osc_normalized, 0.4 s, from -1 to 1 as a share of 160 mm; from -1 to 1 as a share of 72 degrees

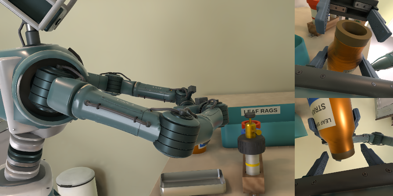R 507 -5 971, 10 99 -14, -100 10 0, 83. L 507 -8 900, -24 -91 -35, -97 25 1, 72. Base. Camera 15 -1061 1280, 29 93 -21, 94 -32 -11

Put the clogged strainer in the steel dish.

[0.000, 0.000, 0.000, 0.000, 0.000, 0.000, 0.41, 0.000, 0.000, 0.000, 0.000, 0.000, 0.000, -0.13, 0.000, 0.000, 0.000]
